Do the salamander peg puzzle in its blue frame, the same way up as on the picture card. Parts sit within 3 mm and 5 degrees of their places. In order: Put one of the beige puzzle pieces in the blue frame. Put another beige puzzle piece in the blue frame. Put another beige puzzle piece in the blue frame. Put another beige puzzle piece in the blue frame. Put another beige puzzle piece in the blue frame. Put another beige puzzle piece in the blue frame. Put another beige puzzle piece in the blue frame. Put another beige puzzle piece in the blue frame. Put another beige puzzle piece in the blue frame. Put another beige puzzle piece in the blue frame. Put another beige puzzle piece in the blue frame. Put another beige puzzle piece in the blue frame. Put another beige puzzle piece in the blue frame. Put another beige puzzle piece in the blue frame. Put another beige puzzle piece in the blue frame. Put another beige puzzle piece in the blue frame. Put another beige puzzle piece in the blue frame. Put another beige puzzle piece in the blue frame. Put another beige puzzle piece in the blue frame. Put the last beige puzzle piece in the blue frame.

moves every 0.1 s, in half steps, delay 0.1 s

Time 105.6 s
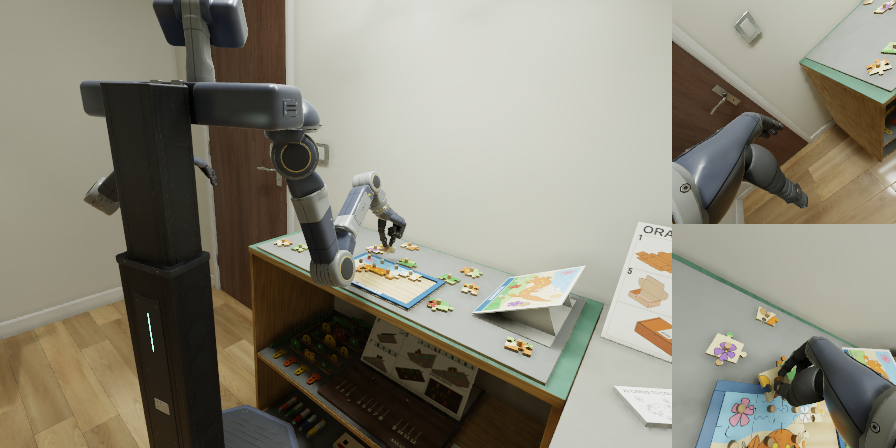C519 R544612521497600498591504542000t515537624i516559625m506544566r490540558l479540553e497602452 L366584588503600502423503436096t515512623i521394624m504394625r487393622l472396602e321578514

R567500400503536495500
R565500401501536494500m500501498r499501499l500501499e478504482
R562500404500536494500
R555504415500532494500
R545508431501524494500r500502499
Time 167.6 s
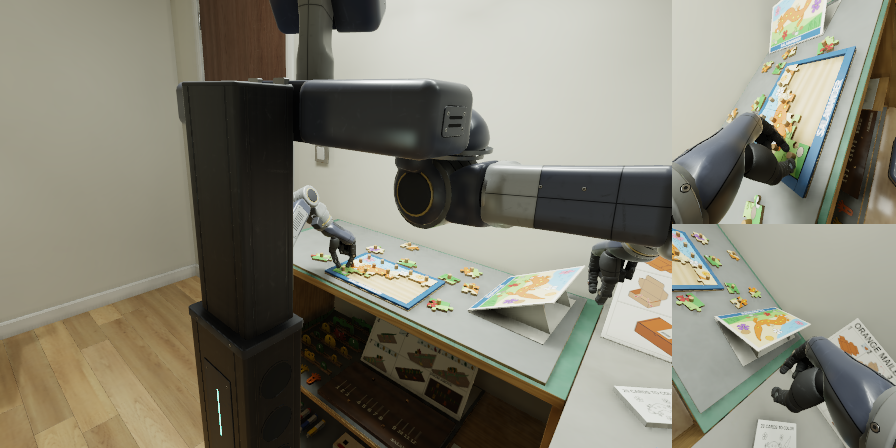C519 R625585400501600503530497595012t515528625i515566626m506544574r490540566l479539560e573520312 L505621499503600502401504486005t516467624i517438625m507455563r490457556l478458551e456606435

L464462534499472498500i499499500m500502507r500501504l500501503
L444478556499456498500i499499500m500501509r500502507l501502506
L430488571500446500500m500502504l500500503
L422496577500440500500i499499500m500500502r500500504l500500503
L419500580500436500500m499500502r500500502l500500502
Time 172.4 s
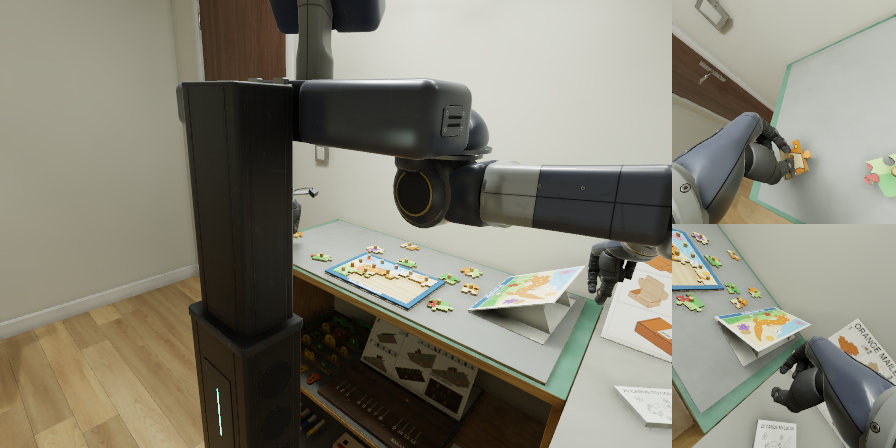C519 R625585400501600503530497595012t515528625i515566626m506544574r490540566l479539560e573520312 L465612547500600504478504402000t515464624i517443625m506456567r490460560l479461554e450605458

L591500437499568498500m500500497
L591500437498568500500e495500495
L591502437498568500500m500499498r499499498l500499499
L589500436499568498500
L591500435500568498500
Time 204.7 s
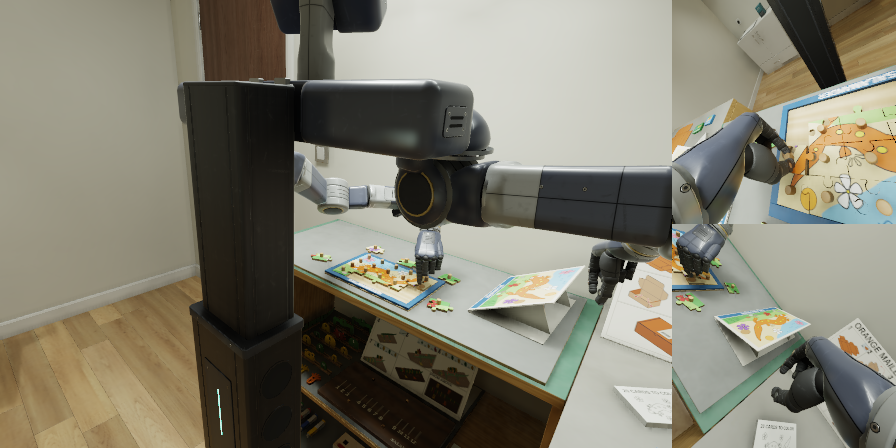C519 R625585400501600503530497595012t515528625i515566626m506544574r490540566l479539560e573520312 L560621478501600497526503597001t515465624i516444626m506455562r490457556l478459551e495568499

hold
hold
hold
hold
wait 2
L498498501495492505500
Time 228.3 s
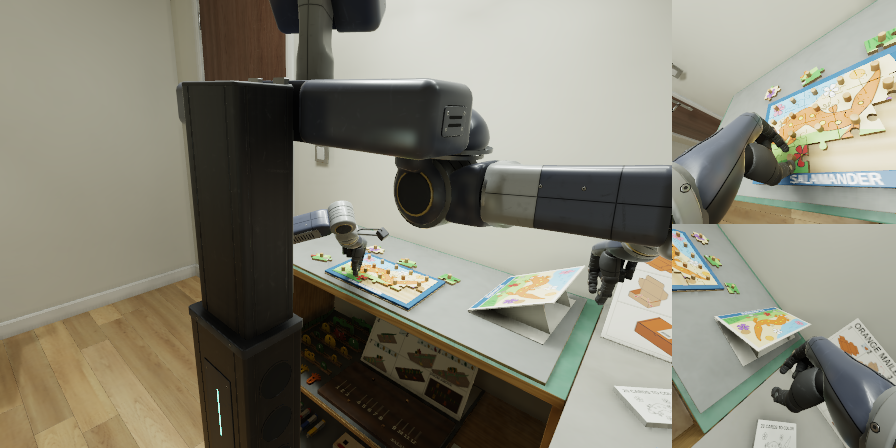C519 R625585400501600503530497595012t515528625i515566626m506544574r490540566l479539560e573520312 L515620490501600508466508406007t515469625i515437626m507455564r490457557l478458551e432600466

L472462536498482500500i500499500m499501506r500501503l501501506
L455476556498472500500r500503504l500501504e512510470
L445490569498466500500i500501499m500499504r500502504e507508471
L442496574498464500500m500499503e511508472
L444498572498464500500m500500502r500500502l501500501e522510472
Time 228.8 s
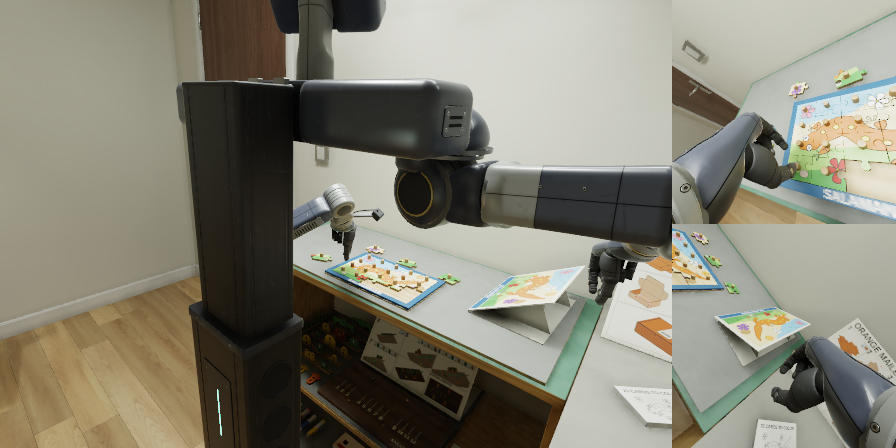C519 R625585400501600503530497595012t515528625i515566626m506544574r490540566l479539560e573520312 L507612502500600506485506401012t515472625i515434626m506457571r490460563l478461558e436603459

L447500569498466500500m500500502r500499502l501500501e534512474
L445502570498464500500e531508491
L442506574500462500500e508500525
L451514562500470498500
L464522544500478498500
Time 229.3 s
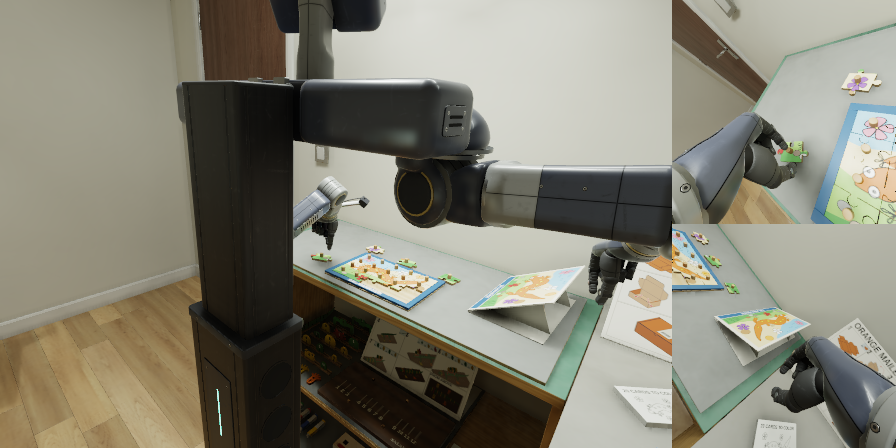C519 R625585400501600503530496595012t515528625i515566626m506544574r490540566l479539560e573520312 L494613519499600503516504401012t515472625i515434625m507457574r490460566l479461559e442604457

L479526524500488500500
L492524508
L498516500
L499508498
hold
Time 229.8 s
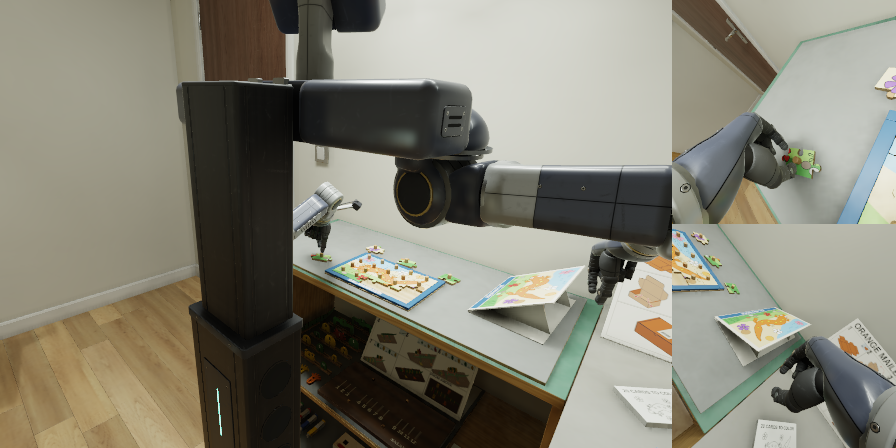C519 R625585400501600503530497595012t515528625i515566626m506544574r490540566l479539560e573520312 L487619528499600503530503405012t515472625i515434625m507457574r490460566l479461559e443605455

hold
L498500501
hold
L498500500
L499510498
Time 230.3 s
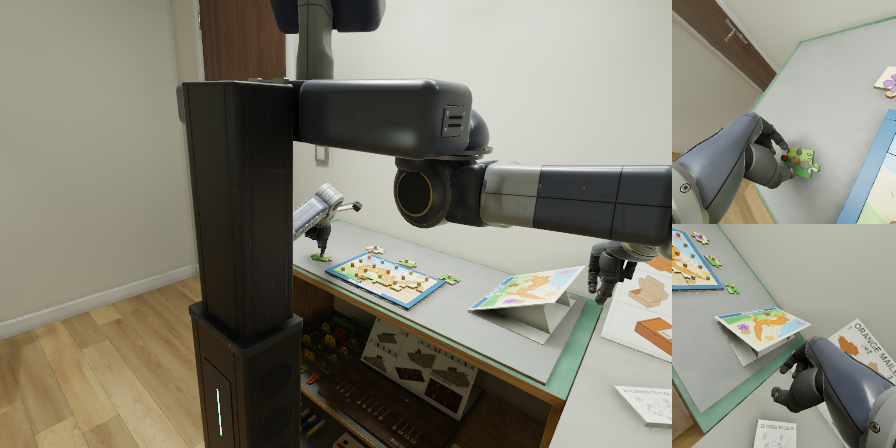C519 R625585400501600503530497595012t515528625i515566626m506544574r490540566l479539560e573520312 L487620528499600503529503404012t515472625i515434625m507457574r490460566l479461559e443605454

L500522498t500496500i500502500
L500522498t500494500i500504500e513504474
L499516498e511502480
L498508500t500495500i500504500
Lt500495500i500504500
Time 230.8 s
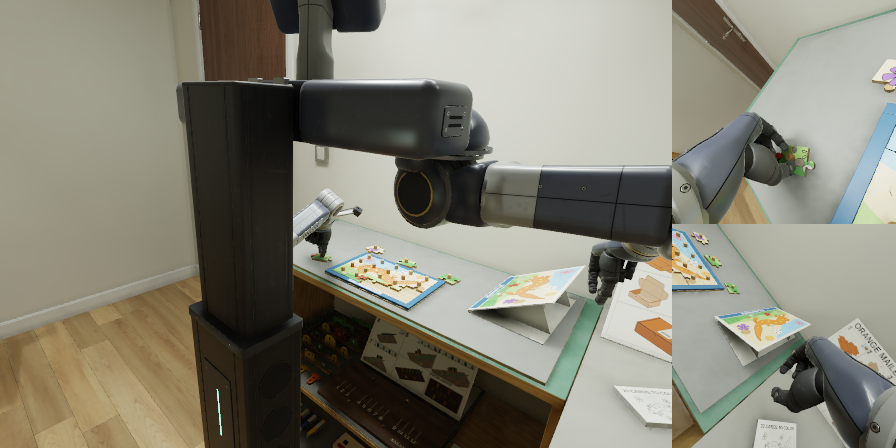C519 R625585400501600503530497595012t515528625i515566626m506544574r490540566l479539560e573520312 L488624527499600503529503404007t515468625i515436625m507457574r490460566l479461559e446606449

Lt500495500i500504500
Lt500495500i501504500
Lt500496499i500503499
Lt501490496i502509497m500500498r500500498l500500498
Lt502484493i503515494m500500497r500500497
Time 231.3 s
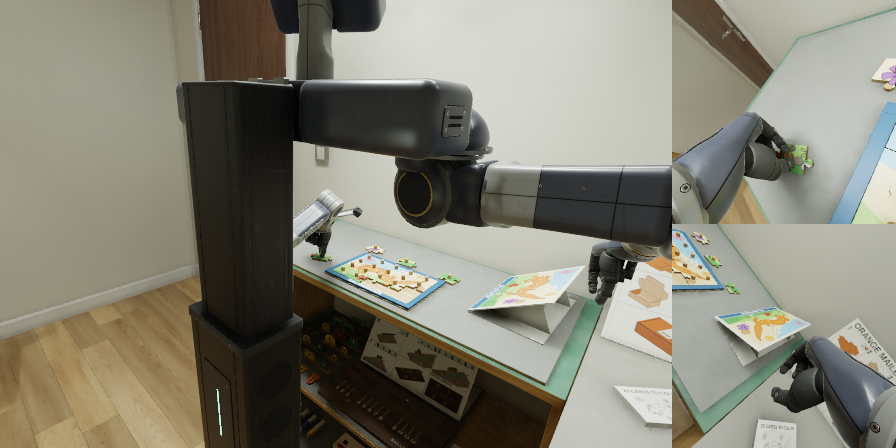C519 R625585400501600503530497595012t515528625i515566626m506544574r490540566l479539560e573520312 L488624527499600503529503404000t515464625i516440626m507457574r490460566l479461559e446606448

L496490499t502483493i503516493l501500497
L498476500i502517494m500500497r500500497
L504456491t501489496i501511496m500500497r500500497l501499498
L514442479500504498500t501493498i501507498m500500497l500500498
L535454453500512500500m500500497r500500497l500500498
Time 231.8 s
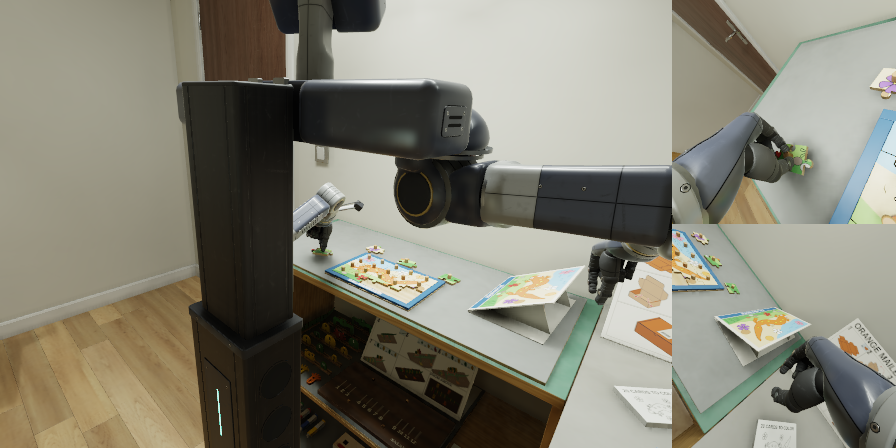C519 R625585400501600503530497595012t515528625i515566626m506544574r490540566l479539560e573520312 L489617526499600504529504404000t515462624i516441625m507457569r490460561l479460556e443605455

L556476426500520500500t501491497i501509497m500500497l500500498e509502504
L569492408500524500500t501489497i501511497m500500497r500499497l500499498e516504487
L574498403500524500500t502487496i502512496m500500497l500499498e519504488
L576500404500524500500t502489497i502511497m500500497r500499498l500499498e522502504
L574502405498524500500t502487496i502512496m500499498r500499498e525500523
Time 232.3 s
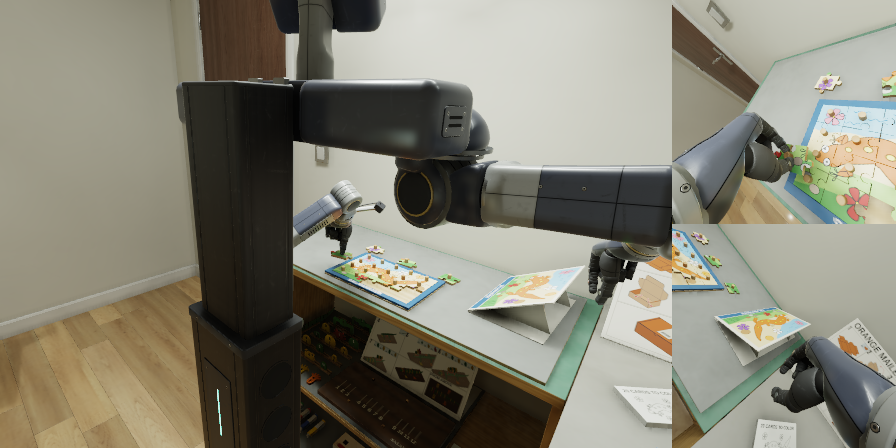C519 R625585400501600503530497595012t515528625i515566626m506544574r490540566l479539560e573520312 L507612504500600505510505401000t515463624i516441625m507456565r490459558l479459553e446605456

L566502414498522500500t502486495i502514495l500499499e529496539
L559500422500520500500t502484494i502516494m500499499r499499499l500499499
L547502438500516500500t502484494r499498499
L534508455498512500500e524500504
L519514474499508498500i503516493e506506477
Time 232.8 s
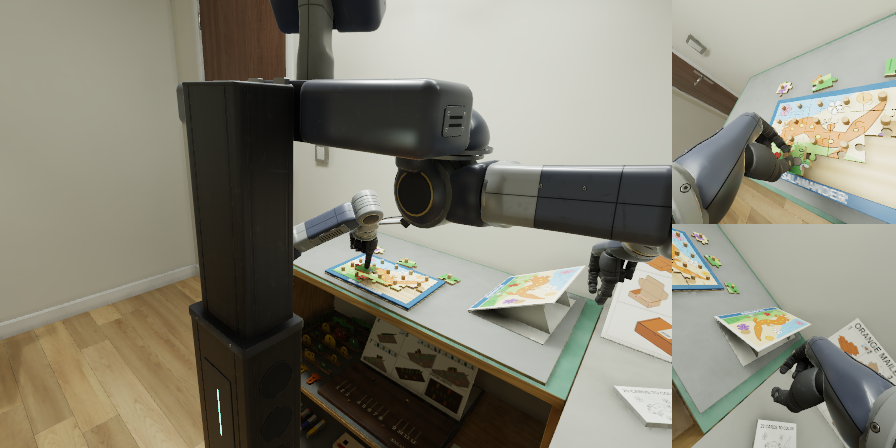C519 R625585400501600503530497595012t515528625i515566626m506544574r490540566l479539560e573520312 L523613483500600505491505400000t515462624i516441625m507455563r490457556l478458551e454604465

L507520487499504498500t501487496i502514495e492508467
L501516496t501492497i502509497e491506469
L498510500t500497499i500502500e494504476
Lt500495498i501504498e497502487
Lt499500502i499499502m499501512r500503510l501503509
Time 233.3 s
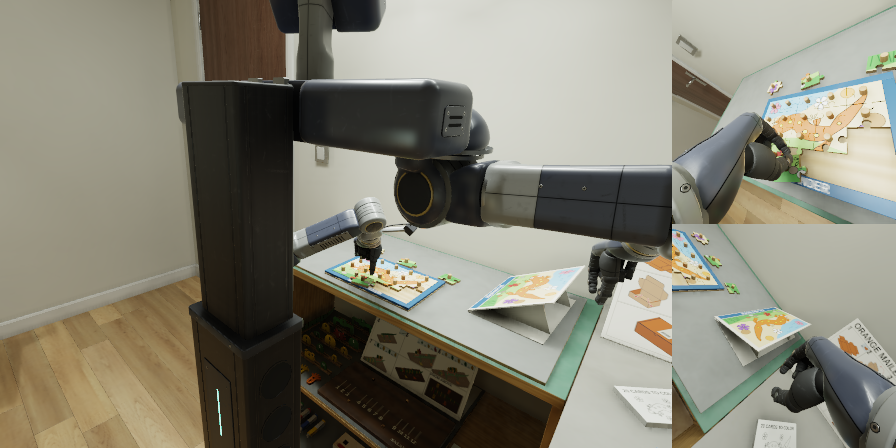C519 R625585400501600503530497595012t515528625i515566626m506544574r490540566l479539560e573520312 L525617480501600504489504401000t516458623i517446624m507455563r490457556l478458551e454605458

L498500500i500500502
Lt500499501r500502509
L496498499t500508500i499495500m500500502r500500502l500500502
L496494499t500514499i499489499m500500501r500500501
L496490501t500513500
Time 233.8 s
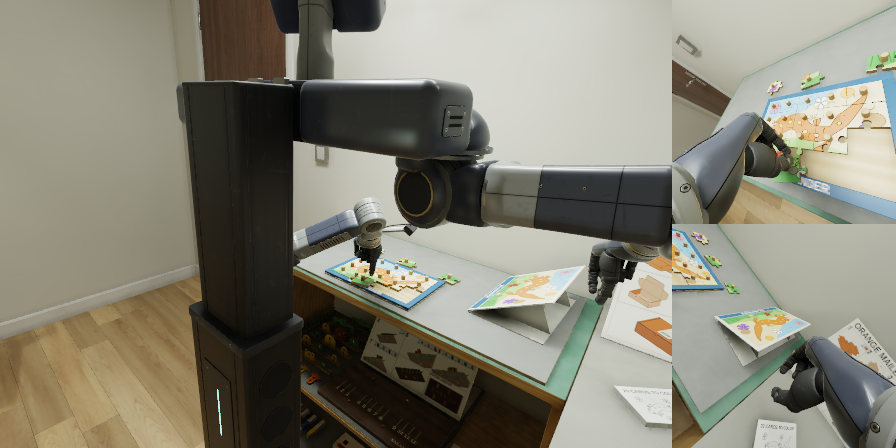C519 R625585400501600503530497595012t515528625i515566626m506544574r490540566l479539560e573520312 L525617480501600504489504401000t515459625i516445626m506456574r490460566l479461560e454606458

L489484501500498500500
L481482501500494500500
L473490501500492500500m500500499e492504473
L469500500498492500500e483508444
L475508500498494500500e482504440
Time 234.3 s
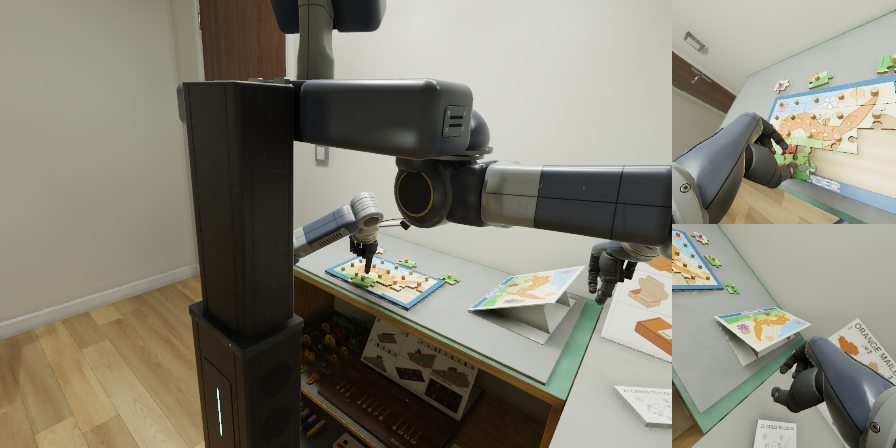C519 R625585400501600503530497595012t515528625i515566626m506544574r490540566l479539560e573520312 L521614481501600504493504400012t515472625i515434625m506456575r490460566l478461559e454606457

L486514498
L494512500
L498508501
hold
hold
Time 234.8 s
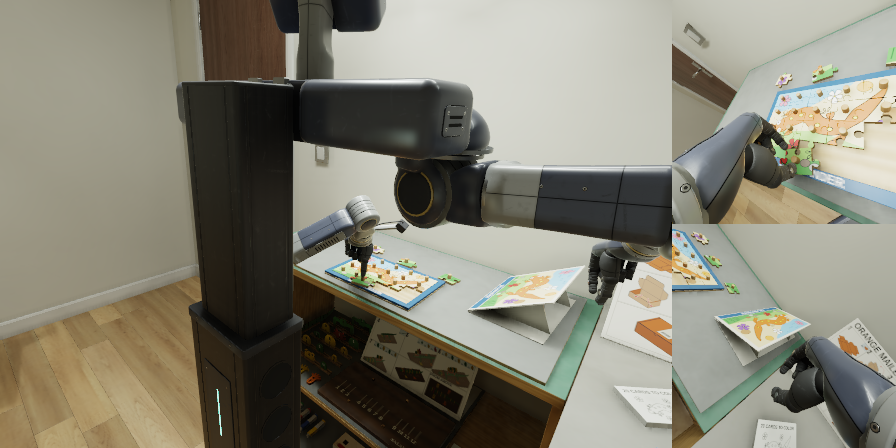C519 R625585400501600503530496595012t515528625i515566626m506544574r490540566l479539560e573520312 L519616481501600503495503400012t515472625i515434625m506456574r490460566l478461559e451606444

hold
L497510497
L499522496t500495500i500503501
L499522498502498500500t500494500
L498516500t500494500i500505500
L498508500500500500500t500494500i500507500
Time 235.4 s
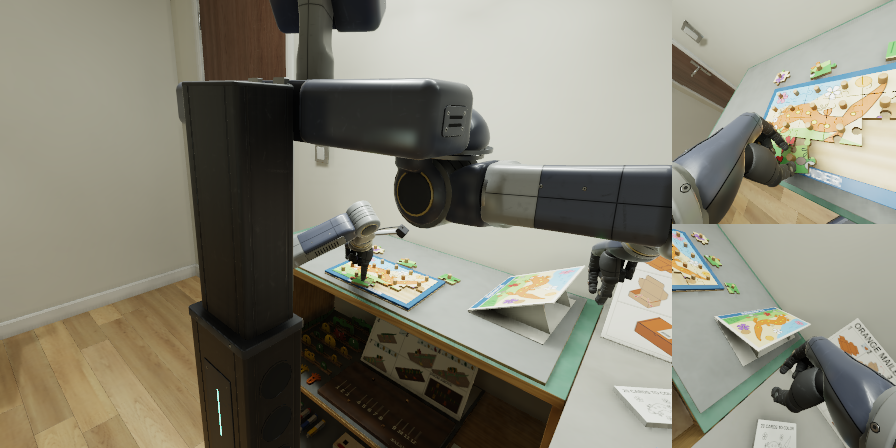C519 R625585400501600503530496595012t515528625i515566626m506544574r490540566l479539560e573520312 L519620480500600504495504400008t515469625i515436626m506456574r490460566l478461559e449606437

Lt500495500i501507500
Lt500495500i501506500
Lt500496498i501505498
Lt501489496i502511496m500500498r500500498l501500498
Lt502483493i503517493m500500497r500500497
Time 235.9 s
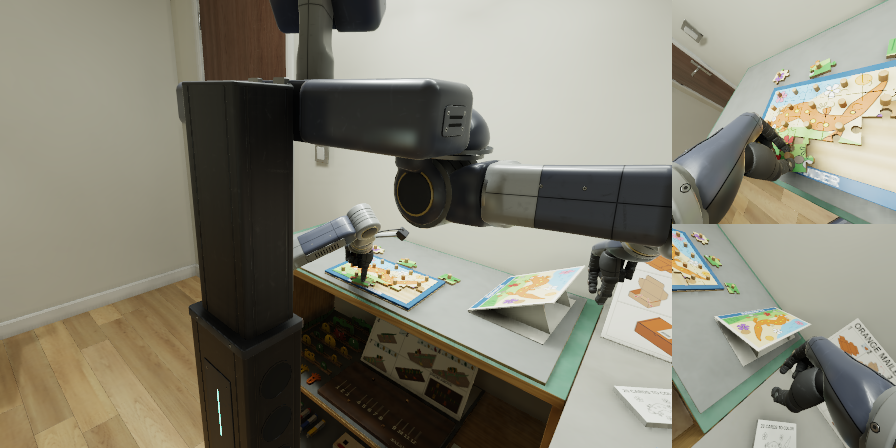C519 R625585400501600503530497595012t515528625i515566626m506544574r490540566l479539560e573520312 L519621480500600504495504400001t515464625i516441627m506456574r490460566l478461559e449606436

L496498499t502482493i503518493m500500497l501500497
L496492501m500500497r500500497
L498482501t502483494m500500497r500500497l501500497
L504468501500506500500m500500497
L510460501500516500500m500500497r500500497l500500498
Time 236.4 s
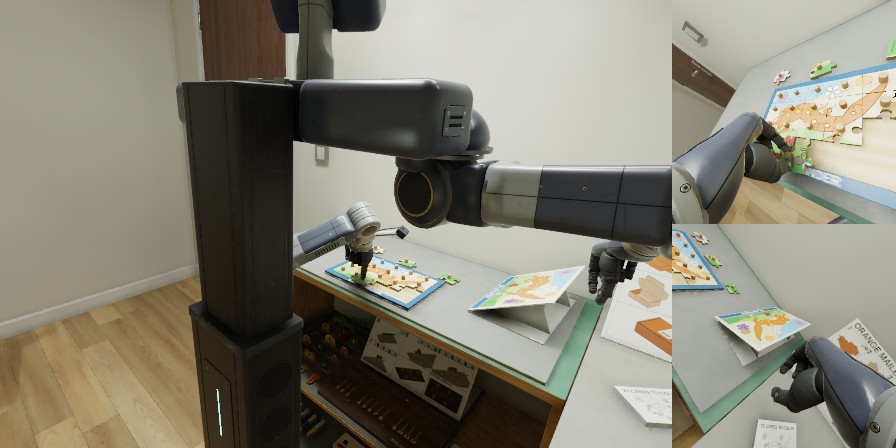C519 R625585400501600503530496595012t515528625i515566626m506544574r490540566l479539560e573520312 L519619480500600504495504400000t515463624i517442626m506456570r490460562l479461556e450606439

L518474501500528500500t503483494m500500497l500500498
L524492502500534500500
L518508501500526500500m500500497r500499498l500499498
L508518500500512498500
L500516500500504498500
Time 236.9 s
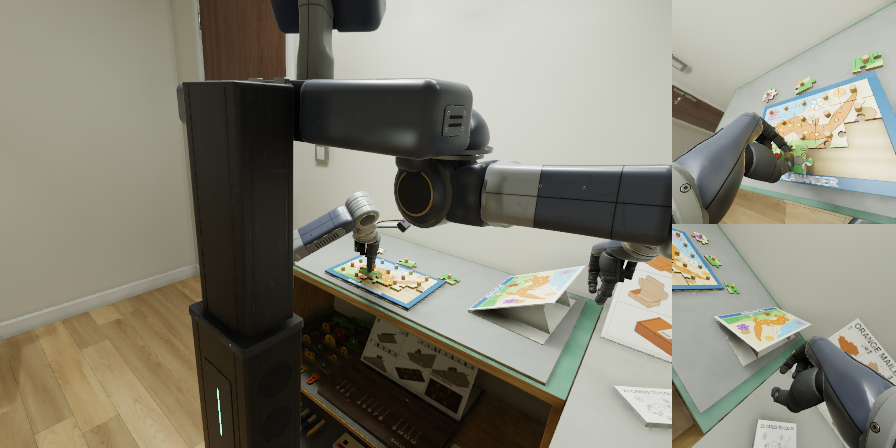C519 R625585400501600503530497595012t515528625i515566626m506544574r490540566l479539560e573520312 L524614481501600504475504403000t515463624i517442626m506456566r490460559l479461553e451606447

L498508500t503483494m500499498r500499499l500499499
L498504500
L498502501
Lr500499499l500499499
hold
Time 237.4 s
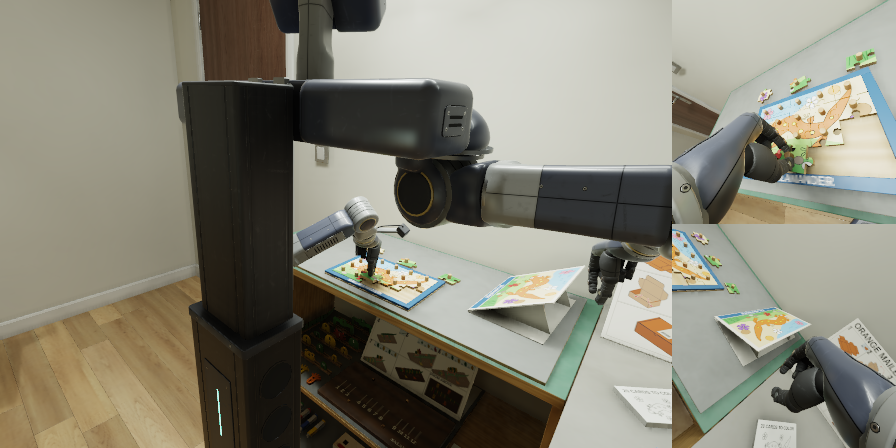C519 R625585400501600503530497595012t515528625i515566626m506544574r490540566l479539560e573520312 L525617480501600504471504404000t515463624i517442626m506455563r490459557l478459551e450606439

hold
Lt504483494r499499499
hold
hold
L496506499504490499500
L496512499509480498500
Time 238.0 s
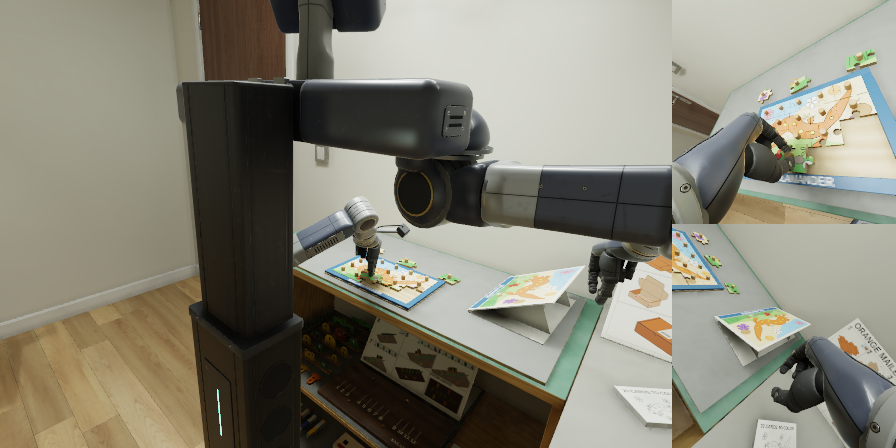C519 R625585400501600503530497595012t515528625i515566626m506544574r490540566l479539560e573520312 L525617481501600504472504404000t516463624i517442626m506455563r490457556l478458551e450606439

L496514499506486500500
L496512499
L496510499
L498508501
L498508501
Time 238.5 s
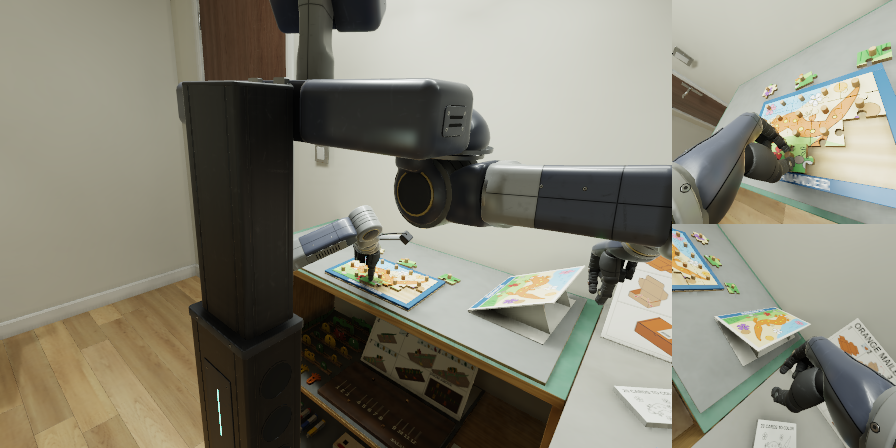C519 R625585400501600503530497595012t515528625i515566626m506544574r490540566l479539560e573520312 L525621480501600508480508402000t516463624i517442626m506455563r489457556l478458551e449606436

L496508499
L496508499500498500500
L498510500
hold
hold
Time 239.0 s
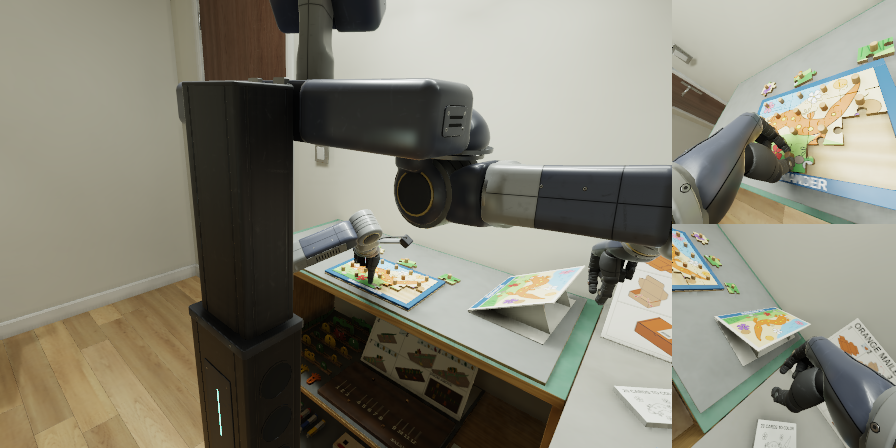C519 R625585400501600503530497595012t515528625i515566626m506544574r490540566l479539560e573520312 L525623481501600508481508402000t516463624i517442626m506455563r489457556l478458551e449605433

hold
Lt502492498i501509497
L498498500t500501500i500501500
L498496500t500502500i500499500
L498494500t500502500i500497500
L498490500t500503500i499496500
L498480501t500507500i499493500m500500502r500501502l500501501
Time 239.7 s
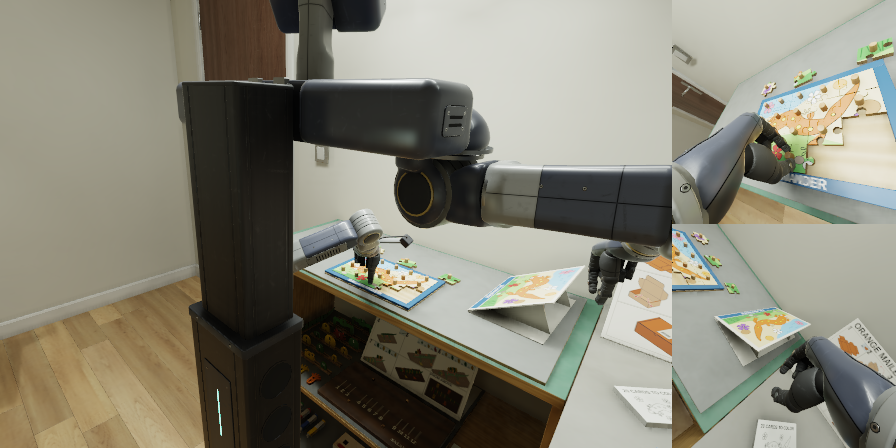C519 R625585400501600503530497595012t515528625i515566626m506544574r490540566l479539560e573520312 L525622480501600508481508402003t516466624i517440626m506455563r489457556l478458551e449605435

L498466508498498500500t500506500m500503504r501503503l501503503
L499456520498496500500i499497499m500500505r500502506l500501504e524502632
L504462550498494500500t499501500m500502506r500501504l501501503e530490623
L509474579498490500500i499500499m500499507r500500503l501500506e530484601
L511486600498488500500m500500506r500500502
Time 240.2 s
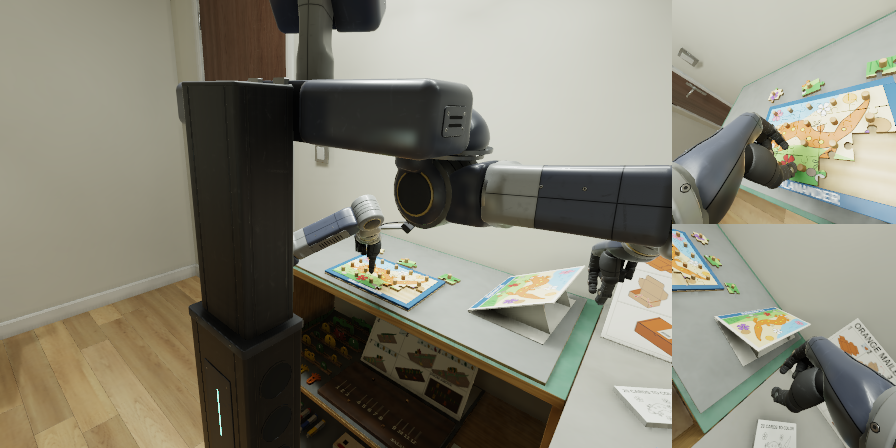C519 R625585400501600503530497595012t515528625i515566626m506544574r490540566l479539560e573520312 L526614486501600507484507402011t516472624i516434625m506456568r490460561l478460554e454605458

L515494611498486500500r500500502
L516498616498484500500m500500502r500500502
L514498615498484500500r500500502
L514498615500486500500r500500502e521468563
L514500615500486500500r500500502e521464561
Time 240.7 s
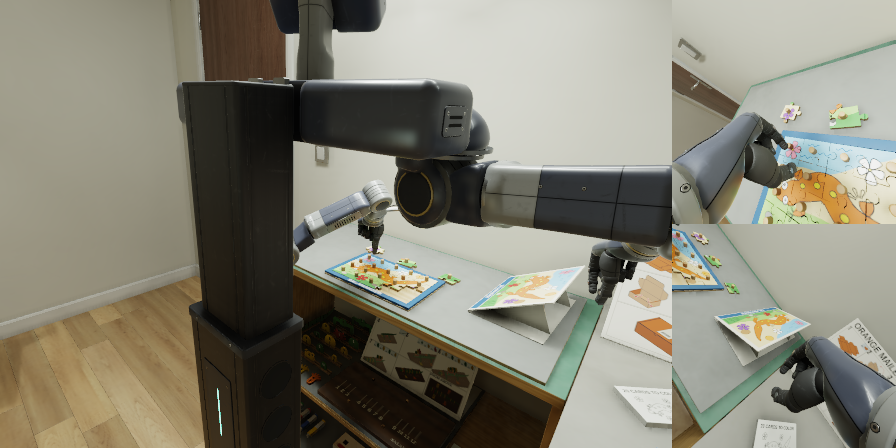C519 R625585400501600503530497595012t515528625i515566626m506544574r490540566l479539560e573520312 L530612513500600505496505400012t515472625i516434625m506457574r490460564l479461559e461599478

L514500615499484498500e525462554
L514502607499486498500e527462548
L509514585500488498500
L505524559502492499500
L503528530
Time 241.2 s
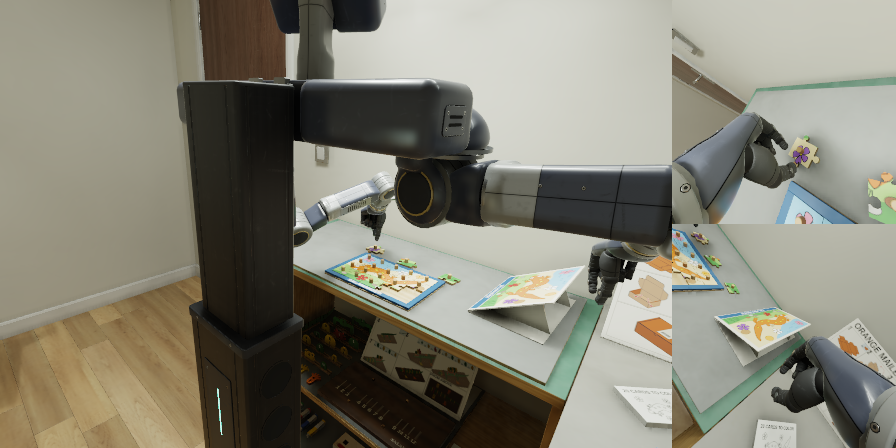C519 R625585400501600503530497595012t515528625i515566626m506544574r490540566l479539560e573520312 L535614545499600503511503401011t515472625i515434625m506457574r490460566l479460559e468589492

L498526510
L496520501500500500500
L496510499
L498504500
hold
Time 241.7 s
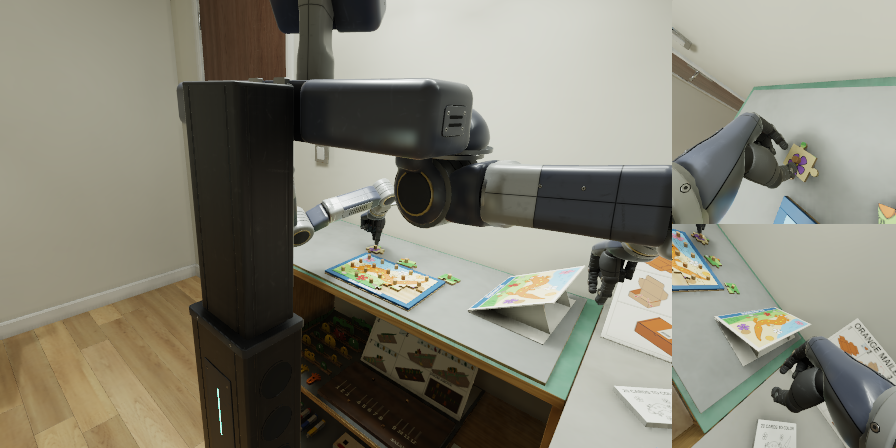C519 R625585400501600503530496595012t515528625i515566626m506544574r490540566l479539560e573520312 L535619549499600503513503401011t515472625i515434625m506457574r490460566l479460559e468589492

hold
hold
L499510498
L500522498t500495500i500503500
L500522498
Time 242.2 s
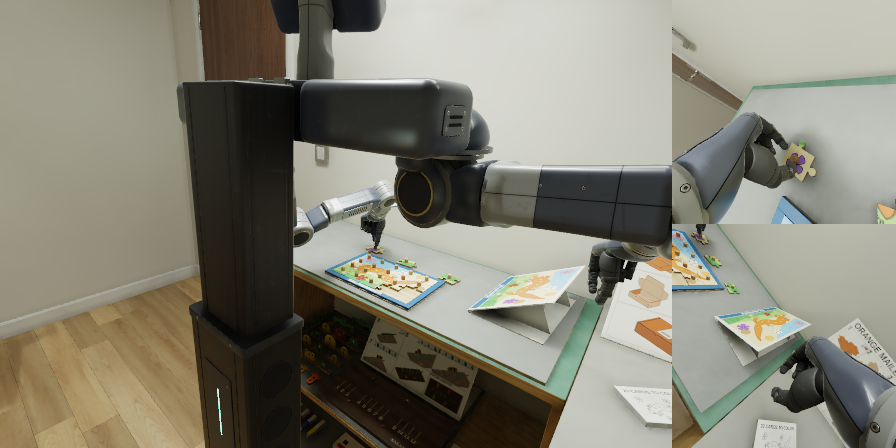C519 R625585400501600503530497595012t515528625i515566626m506544574r490540566l479539560e573520312 L536621549499600503513503401011t515472625i515434625m506457574r490460566l479460559e468590492

L498514500t500495500i500504500
L498506500t500495500i500504500
Lt500495500i500504500
Lt500495500i500504500
Lt500495500i500504500
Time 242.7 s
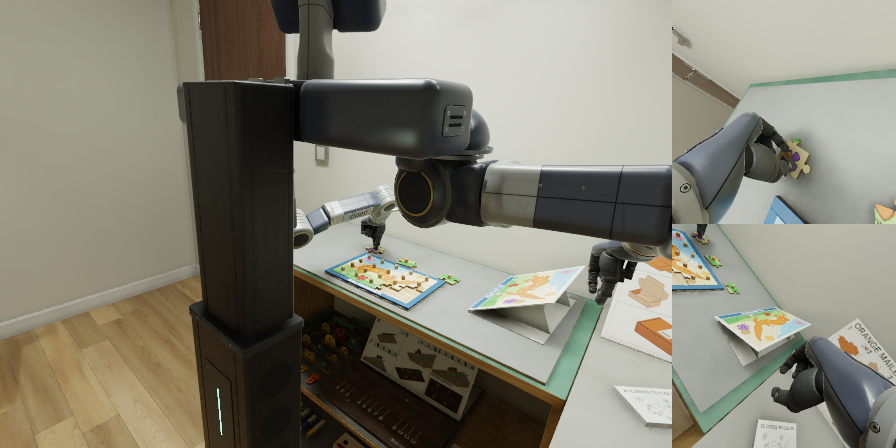C519 R625585400501600503530497595012t515528625i515566626m506544574r490540566l479539560e573520312 L536624549499600503513503401001t515464625i516439625m506457574r490460566l479460559e468590490

Lt500497499i500503499
Lt501490496i502509497m500500498r500499498l500500499
Lt502484493i503515494m500500497r500500497l500500497
L496490499t502483493i503516494
L496476499i502516494m500500497r500500497
L499456496500504500500m500500497r500500497l501499498
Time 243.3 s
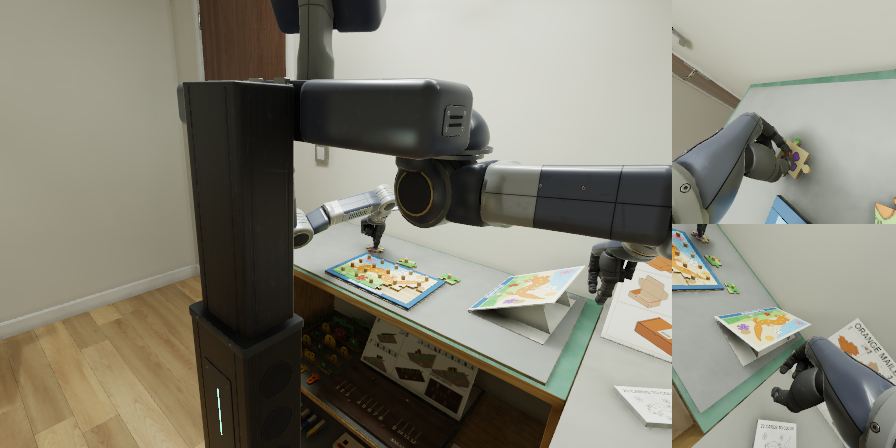C519 R625585400501600503530497595012t515528625i515566626m506544574r490540566l479539560e573520312 L536624549499600503513503401000t515462624i517441625m506457572r490460563l479460557e468590491

L501444488500514500500m500500497l501499498
L503454472500530500500m500500497r500500497l501499498e481500503
L505474456500546500500m500500497l500500498e467512493
L508490446500558500500e459522481
L509496442500564500500m500500497r500499497l500500498e459522475
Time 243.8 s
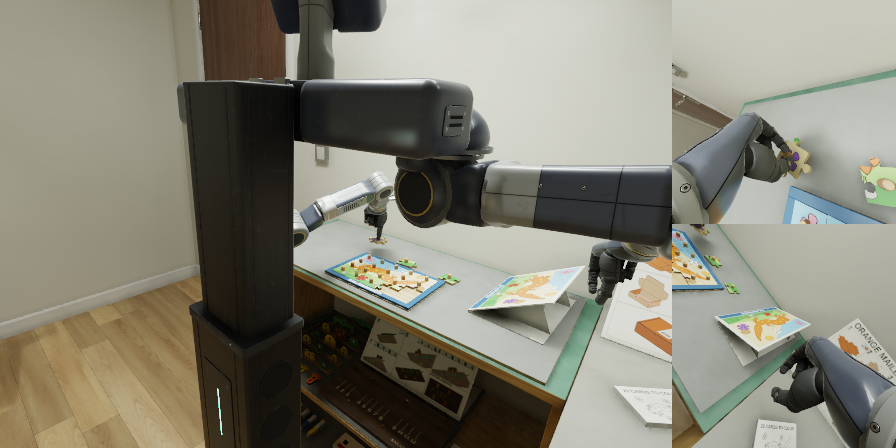C519 R625585400501600503530497595012t515528625i515566626m506544574r490540566l479539560e573520312 L537613542500600504485503401000t515462624i516441625m507456567r490460559l479459554e464591491

L512498439500566500500e461520474
L512500439500568500500e465516476
L509500440500568500500m500499498r499499499l500499499e468512481
L509500440498566500500e472508487
L509500440498566500500e477502494
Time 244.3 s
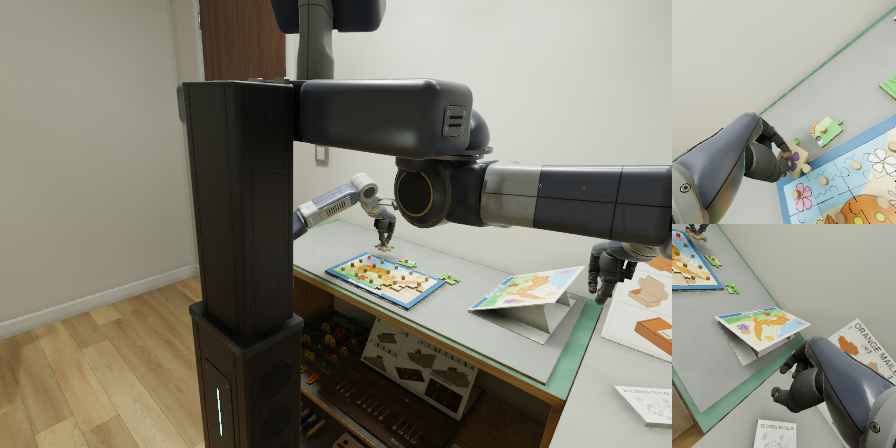C519 R625585400501600503530497595012t515528625i515566626m506544574r490540566l479539560e573520312 L541612525502600503429504430000t515462624i516441625m507456564r490459557l478459552e454596485

L511500441500566500500r500498499e481498501
L511498441500566500500e485494509
L509498440498566500500e492490515
L509500440498566500500e497488520
L509500440500568500500e504484526
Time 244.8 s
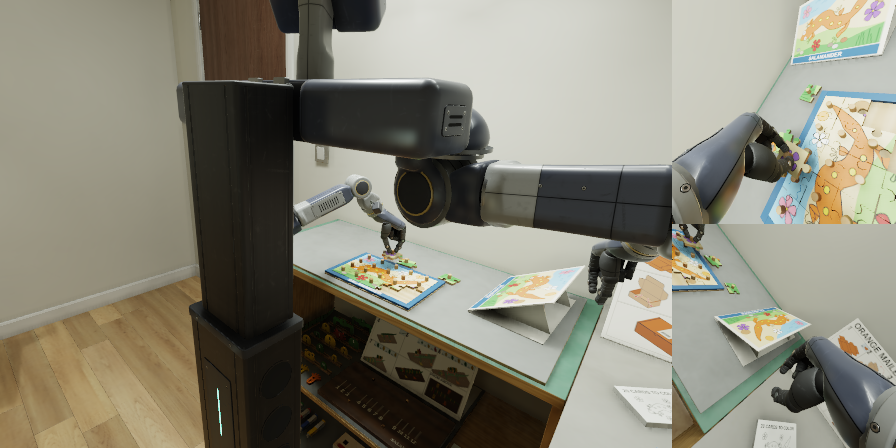C519 R625585400501600503530497595012t515528625i515566626m506544574r490540566l479539560e573520312 L544612508503600501401504485000t515462624i516441625m507455563r490457556l478458551e450595485

L509500440500568500500e511480530
L511500441498566500500e519478532
L511500441498566500500e526476534
L509500440500566500500
L511498441500566500500
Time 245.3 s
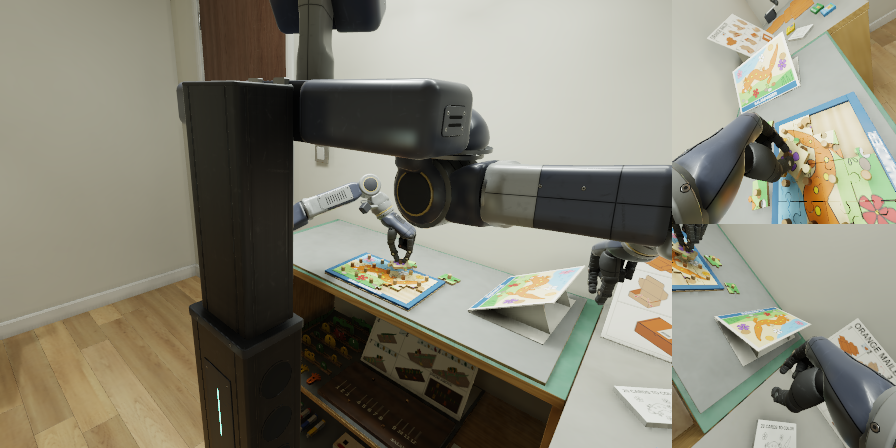C519 R625585400501600503530497595012t515528625i515566626m506544574r490540566l479539560e573520312 L548612491503600499412504548000t515462624i516441625m507455563r490457556l478458551e453590493

L511498441500566500500
L511500441500566500500
L511500441498564500500
L510504447498556500500
L507508458500546500500
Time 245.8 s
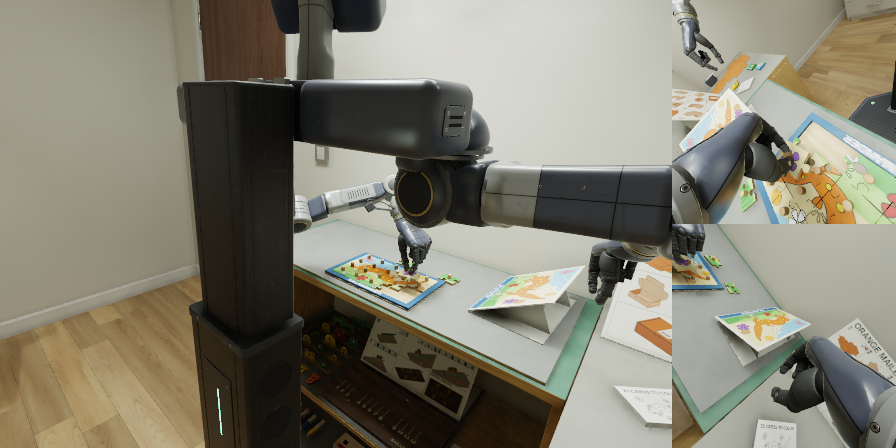C519 R625585400501600503530497595012t515528625i515566626m506544574r490540566l479539560e573520312 L552613475502600497457504590000t515462624i516441625m507455563r490457556l478458551e467583500

L503514474500530500500
L499518489498512500500
L497514497
L496508499500500500500e499496504
hold
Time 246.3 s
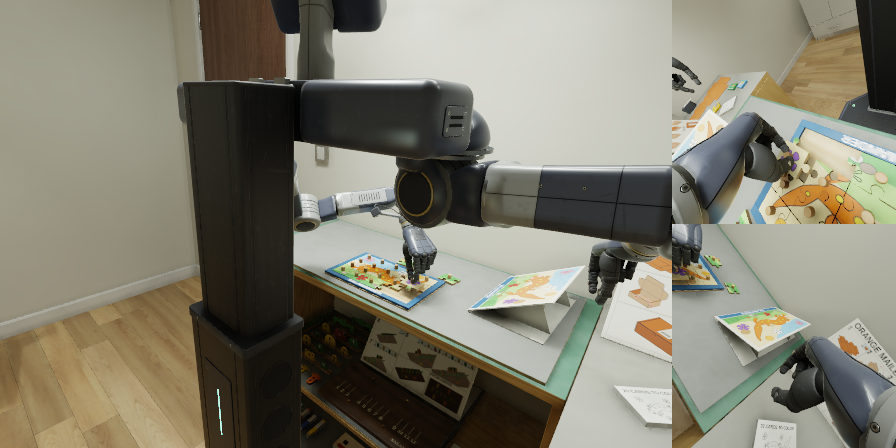C519 R625585400501600503530497595012t515528625i515566626m506544574r490540566l479539560e573520312 L552616470501600496474504596000t515462624i516441625m507455563r490457556l478458551e474581499

L498500501
hold
hold
Lt501485495i503516494
hold
hold
